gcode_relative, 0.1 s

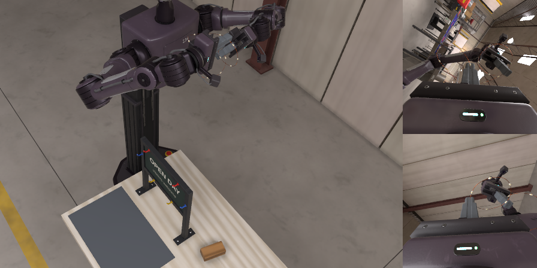R 494 -186 820, 0 100 0, -11 0 -99, 0. L 453 -152 720, 0 -100 1, 52 0 85, 0. Camera 1046 -976 1516, -39 52 -76, 73 67 8

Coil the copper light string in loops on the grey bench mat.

T1 G91 G1 X-0.6 Y-0.6 Z-0.2 A-0.1 B-0.9 C-0.1 S0.0
T2 G91 G1 X3.2 Y-0.1 Z-2.2 A0.2 B0.9 C0.0 S40.0
